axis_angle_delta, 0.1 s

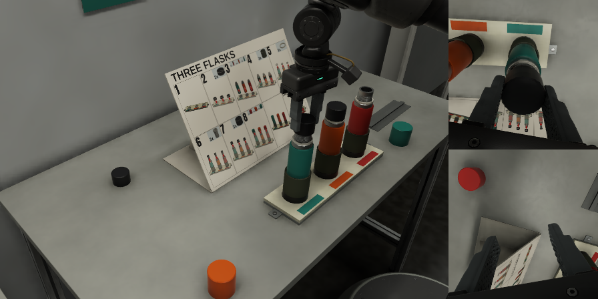R 438 -381 271, 0 0 -100, -100 3 0, 56. L 443 87 219, 0 0 -100, 67 74 0, 42. Base. Camera 434 860 687, 19 -79 -58, -97 -23 0

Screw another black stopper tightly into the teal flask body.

right position: 0.0 0.0 0.0
left position: 0.0 0.0 -0.8; gripper: 3.2
base: 0.0 0.0 0.0
